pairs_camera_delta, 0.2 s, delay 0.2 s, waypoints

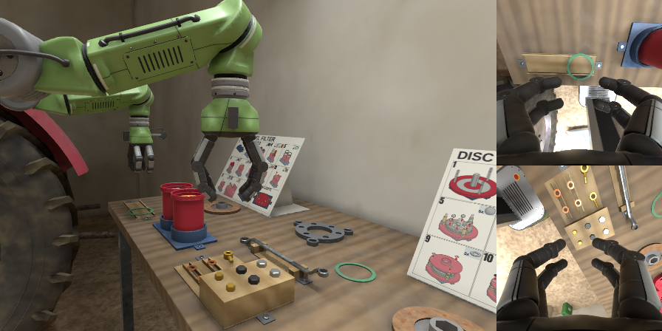R -33 42 490, -3 99 14, 99 0 16, 39, tips 18 -27 147, 18 27 146, -18 28 146, -18 -28 146. L -356 22 975, -2 99 13, 55 13 -83, 50, tips 18 34 133, 18 -31 131, -18 -31 131, -18 31 131. Base. Camera 1109, 2 -99 -14

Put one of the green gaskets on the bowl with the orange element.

R: position x=+0 y=+0 z=+0 rotation rx=+0.0 ry=-0.4 rz=+0.1 grip=+1 thumb thumb_x=+1 thumb_y=+1 thumb_z=+0 index index_x=+0 index_y=+0 index_z=+0 middle middle_x=+0 middle_y=+1 middle_z=+0 ring ring_x=+0 ring_y=-1 ring_z=+0 | L: position x=-17 y=+24 z=+21 rotation rx=+0.4 ry=-0.1 rz=-0.2 grip=-11 thumb thumb_x=+0 thumb_y=-5 thumb_z=-3 index index_x=+0 index_y=+7 index_z=+0 middle middle_x=+0 middle_y=+7 middle_z=+0 ring ring_x=+0 ring_y=-6 ring_z=+0 | base forward=+0 left=+0 turn_left=+0.0
